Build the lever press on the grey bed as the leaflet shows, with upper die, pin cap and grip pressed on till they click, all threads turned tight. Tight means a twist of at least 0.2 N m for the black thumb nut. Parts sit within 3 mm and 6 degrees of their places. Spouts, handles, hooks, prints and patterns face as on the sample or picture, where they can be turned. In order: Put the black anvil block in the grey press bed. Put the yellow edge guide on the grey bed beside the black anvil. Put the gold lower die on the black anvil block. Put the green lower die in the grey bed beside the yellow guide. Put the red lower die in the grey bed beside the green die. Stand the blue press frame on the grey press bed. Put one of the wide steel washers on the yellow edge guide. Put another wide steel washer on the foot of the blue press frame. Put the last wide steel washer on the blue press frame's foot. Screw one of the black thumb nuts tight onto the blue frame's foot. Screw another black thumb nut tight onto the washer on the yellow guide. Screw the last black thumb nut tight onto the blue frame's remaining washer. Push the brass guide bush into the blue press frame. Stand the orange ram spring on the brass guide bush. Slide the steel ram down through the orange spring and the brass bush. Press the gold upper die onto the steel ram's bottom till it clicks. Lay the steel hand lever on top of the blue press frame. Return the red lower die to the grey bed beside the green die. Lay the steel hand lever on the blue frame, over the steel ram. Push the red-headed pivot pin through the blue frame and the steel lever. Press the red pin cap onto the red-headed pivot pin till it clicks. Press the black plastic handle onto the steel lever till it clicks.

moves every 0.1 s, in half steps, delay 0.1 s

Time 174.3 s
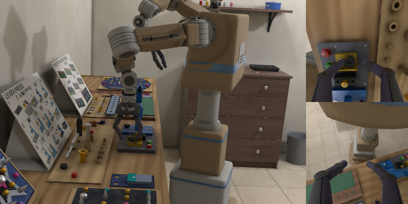C514 R513565714549586485469501405047t500467646i500532646e520486759 L480624615500600500400500497037t500522646i500469648e479526569

L564498529i500507499
L520496558i500501500
L465496556
L433496525t500487497e491484512
L440494476
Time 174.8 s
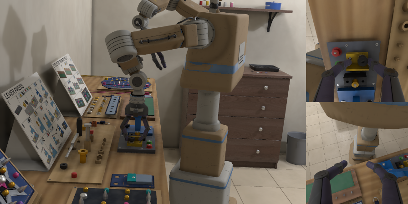C514 R512565713549586485469501405047t500467646i500532646e520486759 L486625620500600500400500497034t500529647i500479646e475529576

L481496444t500498500
L538500447t500501501i500512498
L575500482i500516497
L564498529t500501500i500507499
L525496557i500501500
